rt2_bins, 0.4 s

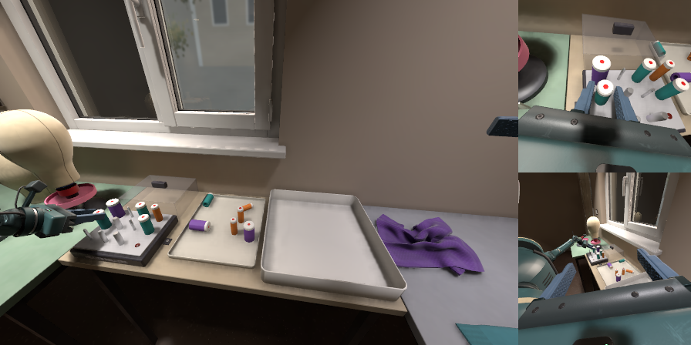R 235 -274 430, 58 81 -7, 81 -57 17, 110. L 580 465 104, 73 -38 -57, -48 -88 -2, 35. Base. Camera 119 -9 492, 86 -9 -50, -10 -99 0

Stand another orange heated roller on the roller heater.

0 128 128 128 128 128 128 0 126 105 161 128 129 125 162 128 128 128
